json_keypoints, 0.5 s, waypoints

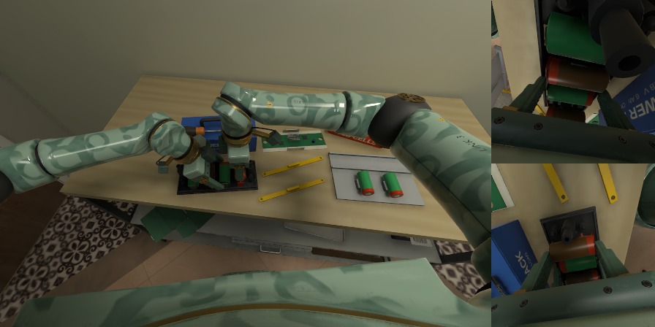R 427 -13 67, 0 0 -100, -100 1 0, 68. L 429 48 30, 1 -47 -88, 100 -2 3, 82. Base. Camera 139 -6 522, 54 -5 -84, -9 -100 0
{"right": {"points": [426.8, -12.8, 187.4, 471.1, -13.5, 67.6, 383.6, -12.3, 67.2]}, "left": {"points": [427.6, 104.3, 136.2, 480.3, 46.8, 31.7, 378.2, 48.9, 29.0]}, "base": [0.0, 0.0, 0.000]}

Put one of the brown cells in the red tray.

{"right": {"points": [429.1, -12.9, 230.7, 468.2, -13.5, 110.8, 390.6, -12.4, 110.6]}, "left": {"points": [428.6, 102.3, 117.2, 479.6, 46.4, 11.0, 377.4, 48.6, 9.9]}, "base": [0.1, -0.1, 0.000]}
